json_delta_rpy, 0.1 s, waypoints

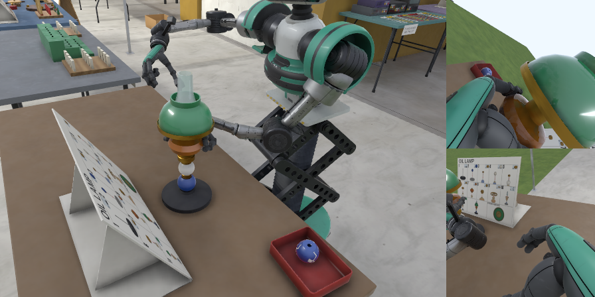R 478 -169 200, -27 64 -72, 92 40 0, 75, tips 15 1 125, 24 92 126, 6 91 125, -10 40 66, -22 39 60. L 521 221 183, 62 78 1, 78 -62 0, 90, tips 15 4 124, 24 -101 126, 6 -100 125, -10 -40 66, -21 -39 59. Base. Camera 726 886 618, -35 -76 -55, -92 39 5

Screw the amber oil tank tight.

{"right": {"position": {"x": -0.3, "y": -0.1, "z": 1.0}, "rotation": {"roll": -0.1, "pitch": -0.3, "yaw": 0.1}, "grip": 0.79, "thumb": {"thumb_x": 0.0, "thumb_y": 0.3, "thumb_z": -0.1}, "index": {"index_x": 0.0, "index_y": 0.1, "index_z": 0.0}, "middle": {"middle_x": 0.0, "middle_y": 0.1, "middle_z": 0.0}, "ring": {"ring_x": -0.1, "ring_y": -0.1, "ring_z": 0.2}, "little": {"little_x": 0.3, "little_y": 0.0, "little_z": 0.1}}, "left": {"position": {"x": -0.2, "y": 0.1, "z": 0.0}, "rotation": {"roll": 0.0, "pitch": 0.0, "yaw": -1.0}, "grip": 0.91, "thumb": {"thumb_x": -1.0, "thumb_y": 0.4, "thumb_z": 0.2}, "index": {"index_x": 0.7, "index_y": -2.4, "index_z": -0.8}, "middle": {"middle_x": 0.0, "middle_y": 5.0, "middle_z": 0.0}, "ring": {"ring_x": 0.0, "ring_y": 0.9, "ring_z": -0.6}, "little": {"little_x": -0.3, "little_y": -1.0, "little_z": -1.2}}, "base": {"forward": 0.0, "left": 0.0, "turn_left": -0.1}}
